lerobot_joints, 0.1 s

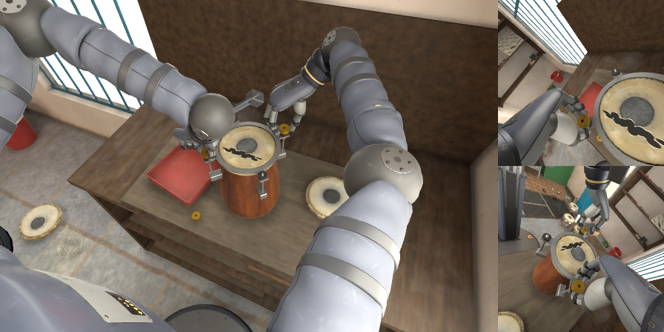R joints 88 11 -83 39 121 -94 -92, 615 -63 295, 0 0 -100, -52 85 0, 22, tips 16 28 125, 25 66 126, 6 65 125, -10 43 56, -22 42 51. L joints 111 13 -112 108 88 -101 152, 467 78 296, 0 0 -100, -47 -88 0, 22, tips 15 -27 125, 24 -64 126, 6 -65 126, -10 -43 56, -22 -41 50. Torso joints 750. Base. Camera 143 -209 789, 53 29 -80, 43 -90 -4
{"right_j1.pos": 87.8, "right_j2.pos": 11.3, "right_j3.pos": -83.4, "right_j4.pos": 39.1, "right_j5.pos": 120.9, "right_j6.pos": -94.0, "right_j7.pos": -91.8, "right_grip.pos": 23, "right_thumb_x.pos": 16.4, "right_thumb_y.pos": 28.2, "right_thumb_z.pos": 124.6, "right_index_x.pos": 24.5, "right_index_y.pos": 66.1, "right_index_z.pos": 125.8, "right_middle_x.pos": 6.3, "right_middle_y.pos": 65.0, "right_middle_z.pos": 125.4, "right_ring_x.pos": -9.9, "right_ring_y.pos": 42.8, "right_ring_z.pos": 56.2, "right_little_x.pos": -21.8, "right_little_y.pos": 41.6, "right_little_z.pos": 51.1, "left_j1.pos": 111.3, "left_j2.pos": 13.2, "left_j3.pos": -112.2, "left_j4.pos": 108.5, "left_j5.pos": 87.8, "left_j6.pos": -100.7, "left_j7.pos": 151.6, "left_grip.pos": 23, "left_thumb_x.pos": 15.1, "left_thumb_y.pos": -27.0, "left_thumb_z.pos": 125.1, "left_index_x.pos": 23.9, "left_index_y.pos": -63.7, "left_index_z.pos": 126.3, "left_middle_x.pos": 6.0, "left_middle_y.pos": -64.7, "left_middle_z.pos": 125.6, "left_ring_x.pos": -9.8, "left_ring_y.pos": -42.6, "left_ring_z.pos": 55.7, "left_little_x.pos": -21.9, "left_little_y.pos": -41.5, "left_little_z.pos": 50.4, "t1.pos": 750.3, "forward.pos": 0.0, "left.pos": 0.0, "turn_left.pos": 0.0}

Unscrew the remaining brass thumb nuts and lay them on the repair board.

{"right_j1.pos": 87.0, "right_j2.pos": 16.8, "right_j3.pos": -82.6, "right_j4.pos": 49.1, "right_j5.pos": 120.0, "right_j6.pos": -86.0, "right_j7.pos": -79.8, "right_grip.pos": 27, "right_thumb_x.pos": 16.1, "right_thumb_y.pos": 27.3, "right_thumb_z.pos": 124.5, "right_index_x.pos": 24.4, "right_index_y.pos": 68.1, "right_index_z.pos": 125.8, "right_middle_x.pos": 6.2, "right_middle_y.pos": 67.7, "right_middle_z.pos": 125.4, "right_ring_x.pos": -10.1, "right_ring_y.pos": 43.0, "right_ring_z.pos": 56.1, "right_little_x.pos": -21.3, "right_little_y.pos": 41.2, "right_little_z.pos": 51.5, "left_j1.pos": 112.0, "left_j2.pos": 15.3, "left_j3.pos": -112.4, "left_j4.pos": 112.7, "left_j5.pos": 82.8, "left_j6.pos": -97.7, "left_j7.pos": 144.8, "left_grip.pos": 29, "left_thumb_x.pos": 15.2, "left_thumb_y.pos": -24.0, "left_thumb_z.pos": 125.1, "left_index_x.pos": 23.9, "left_index_y.pos": -67.7, "left_index_z.pos": 126.3, "left_middle_x.pos": 6.0, "left_middle_y.pos": -68.7, "left_middle_z.pos": 125.6, "left_ring_x.pos": -9.9, "left_ring_y.pos": -42.8, "left_ring_z.pos": 55.6, "left_little_x.pos": -21.6, "left_little_y.pos": -41.5, "left_little_z.pos": 50.3, "t1.pos": 750.3, "forward.pos": 0.0, "left.pos": 0.0, "turn_left.pos": 0.0}
